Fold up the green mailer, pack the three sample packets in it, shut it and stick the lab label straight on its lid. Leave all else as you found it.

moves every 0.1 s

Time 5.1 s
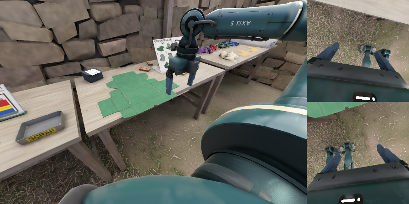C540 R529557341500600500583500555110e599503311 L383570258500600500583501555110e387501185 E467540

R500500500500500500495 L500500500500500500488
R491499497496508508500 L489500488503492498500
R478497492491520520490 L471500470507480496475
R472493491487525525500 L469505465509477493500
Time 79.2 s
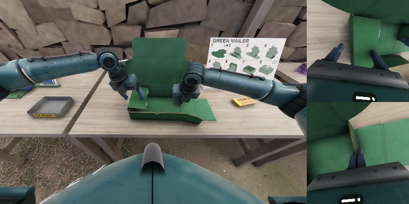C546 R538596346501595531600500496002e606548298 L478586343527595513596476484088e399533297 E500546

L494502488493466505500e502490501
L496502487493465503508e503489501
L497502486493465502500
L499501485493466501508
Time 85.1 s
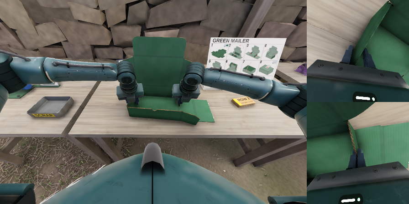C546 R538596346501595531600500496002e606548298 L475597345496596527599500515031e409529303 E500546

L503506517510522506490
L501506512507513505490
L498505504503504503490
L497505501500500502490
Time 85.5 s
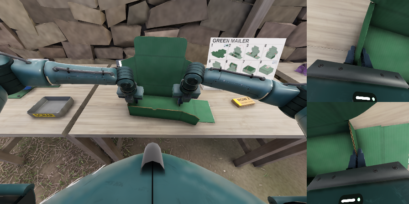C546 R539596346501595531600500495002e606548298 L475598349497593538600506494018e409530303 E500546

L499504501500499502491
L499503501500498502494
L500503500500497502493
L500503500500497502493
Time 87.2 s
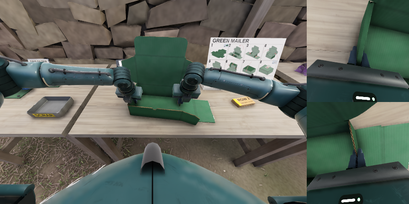C546 R539596346501595531600500495002e606548298 L475599350502593537599503487009e407531302 E500546

L499509500500499504507
L499514500500499503500
L499520500
L499522499499500503507
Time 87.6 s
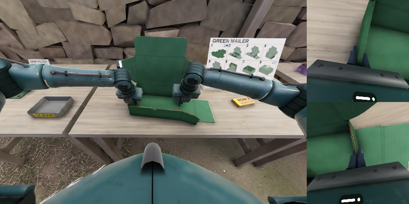C546 R539596347501595531600500495002e606548298 L475600350502593538599503487010e407532302 E500546

L498523499
L498523499500499503507
L499522500
L499521500
L499521500501500502500
hold
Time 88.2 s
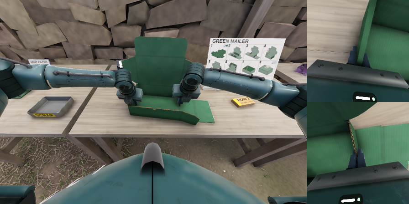C546 R539596347502595531600500495002e606548298 L475601350501593537599503488010e407533303 E500546

R497501500499498500514 L499519500501500502490e503503502
R498500500 L501510500501500499500
R498496499498499500500 L502501500500501497500
R500484495493502501500 L502499501501501498500
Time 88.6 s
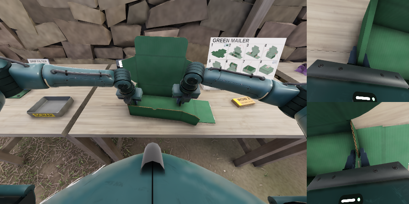C546 R538595346501595530600500496016e606547298 L475601349504593535599501487009e407531301 E500546

R500474489486504501500
R500469486483504501500
R499470483484504501496
R500477475487503501500
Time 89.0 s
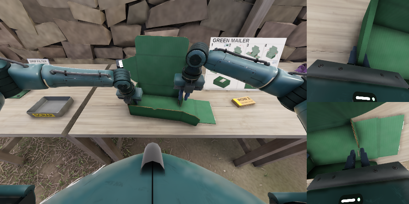C546 R538583340500600509599500490016e603542300 L476601350505593536599500487009e406532301 E500546

R500484466491502500492
R501492456495502500500e514495491
R502498449498501500495
R502504449
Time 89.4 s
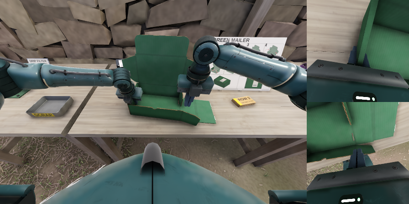C546 R539578322500600500599500487000e607539297 L476600350505593536599500487009e406531301 E500546

R501512455
R500528469
R502540484
R514529500 L500500500
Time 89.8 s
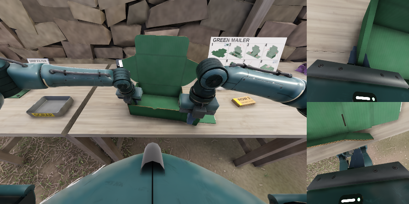C546 R539589308501600500599499487000e611545294 L476600350505593536599500487009e406531301 E500546

R525511514
R526501525
R518500530
R509500534
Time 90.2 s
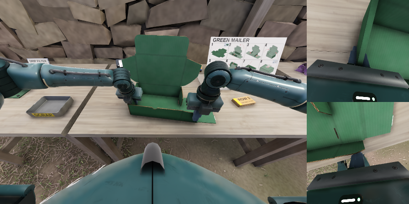C546 R549591317500600500599500487000e617546288 L476600350505593536599500488009e406531301 E500546

R500501536
R490501535e482496518
R481501531e477497521
R473501523
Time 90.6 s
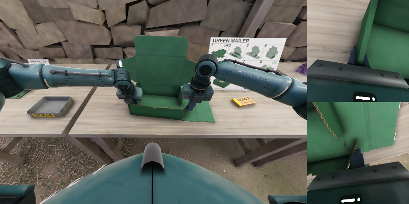C546 R545592331500600499599500487000e610546295 L475601350504593536599500489009e407532301 E500546

R467501515
R464501505
R464501496
R466500486
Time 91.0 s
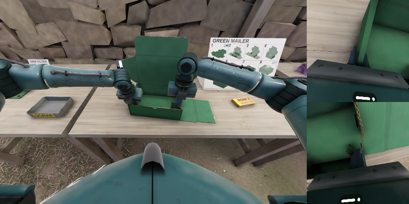C546 R531592334500600499599499487000e598547303 L475601350504593536599500488009e406532301 E500546

R472500479
R484500485
R496500496
R510500509
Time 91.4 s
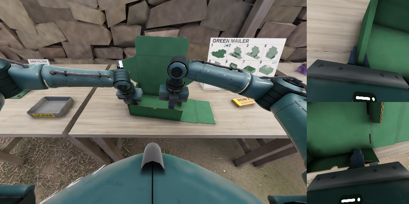C546 R523592329501600500599499487000e593548305 L476601350505593536599500487009e406532301 E500546

R520497518
R521477518501500501500
R520459513503500502500e513479495
R530463508507501505500e530482483
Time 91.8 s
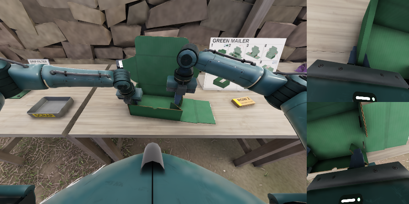C546 R531583336499600502599501487000e598543303 L476601350505593536599500487009e406532301 E500546

R544479506511502508500
R554492505514502510500
R557500505515502510500
R558505505513502509500 L500500500500500498500
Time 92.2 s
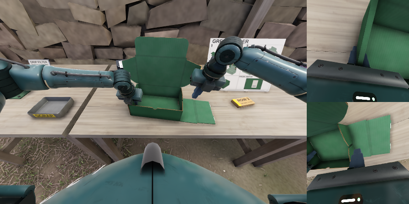C546 R553578338486597521597517486000e620543285 L476602350505593536599500487009e406532301 E500546

R559508506511502508500 L499500500500500496500
R559510506510502507500 L499500500500500495500
R556513505510502507500 L499500500500500494500
R543524504508501505500 L500500500499500494500
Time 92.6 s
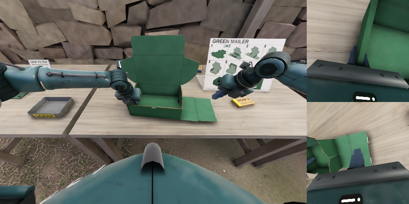C546 R578583341476590537594531487000e634543260 L475602350511593536599493487009e403533300 E500546

R528535503505501503500 L500500500499500495500
R513538501502501502500
R504532500 L500500500500500498500
R500518500
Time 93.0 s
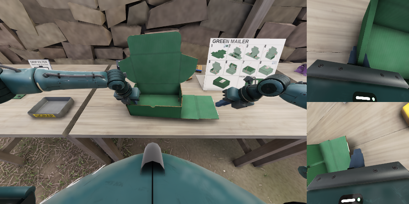C546 R586597341473587541593534488000e635543253 L475602350515592535599489487009e402534298 E500546

R499506500
hold
R500500499
R498501500
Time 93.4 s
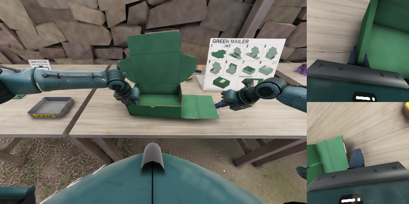C546 R585599341473587541593534488000e635544253 L475602350515592535598488487009e401534298 E500546

R489504499
R479506499500501500500
R481496500 L500500501501500501500
R488481501500500499514 L500500501501500503500
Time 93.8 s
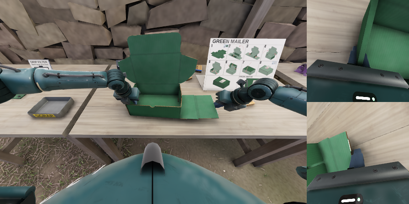C546 R579598341474587542593534487000e635545256 L475602350513593535599491487009e402534298 E500546

R487469501500499498500 L503500500502500504500
R485465502499500495528e496495517 L503500500502500505500
R481462503498500490500 L503500500501500504500
R475460504498499485525 L502500500501500504500
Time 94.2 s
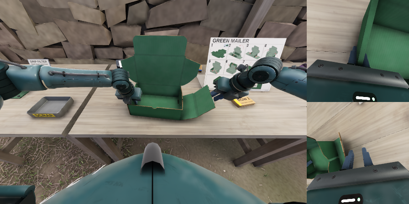C546 R572582342484590540596523487031e632543263 L475601350506593536599498487009e405533301 E500546

R466456505498499483500
R460455506498500484521
R458465507499501487500
R459481506499500491519e463485544
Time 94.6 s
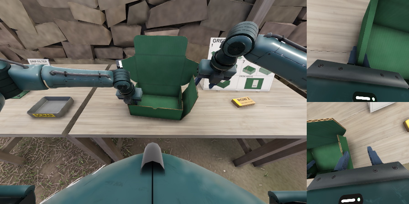C546 R556567344503593537599502486060e619539287 L476601350505593537599499488009e406532301 E500546

R461495506499500495500
R462503505500500499513
R465515504
R470526504
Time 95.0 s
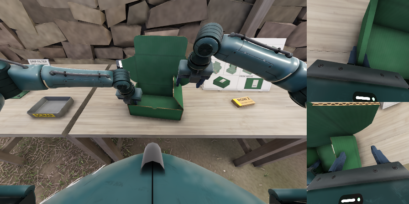C546 R540570346506593537599499486077e605538299 L475601350505593537599500487009e406532301 E500546

R477534503
R484538502
R493535500
R499530499500499500495
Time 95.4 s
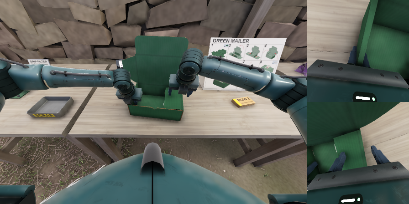C546 R535585347505593537599500486077e601545301 L475601349505593536599500487009e406532301 E500546

R503525499
R505520499500500500486
R506516499
R506514499499500500480e505503496
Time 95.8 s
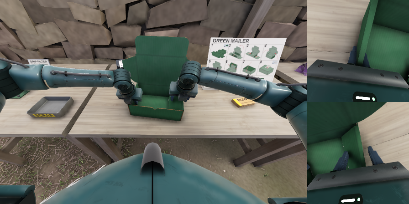C546 R536593347505593538599500486055e603549300 L476601349505593536599500487009e406532301 E500546

R504515500499500499500e501501499
R502516500499500497490e498503501
R502515500500500497500
R502510500500500497495
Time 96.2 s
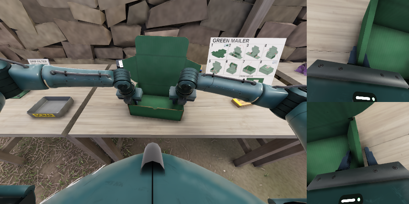C546 R537599347507593537599498487037e603551299 L476601349505593536599500487009e406532301 E500546

R504505499499500496500
R508504499499500495487
R510503499
R512503499499501497490
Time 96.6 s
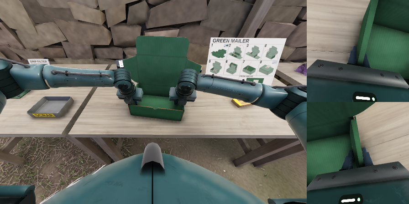C546 R538599347509592537599496488025e602551299 L476601349505593535599500487009e407532302 E500546

R510503499499501497490
R507503500499501497490
R506503500499501497490
hold
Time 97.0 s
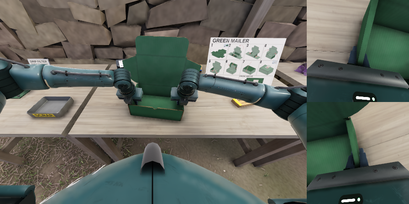C546 R539599346509593537599496487011e604551299 L476601349505593535599500487009e407532301 E500546

R504503500 L499499501
R504503500500501497494
R504502500500501497494
R504503500499501497495
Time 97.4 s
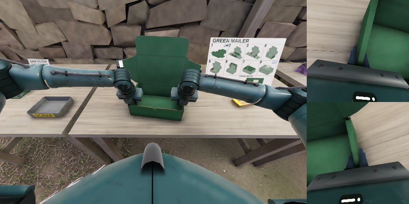C546 R539599346508593537599497487010e604551298 L476601349505593536599500487009e406532301 E500546

hold
hold
hold
hold
R504508500499500496507
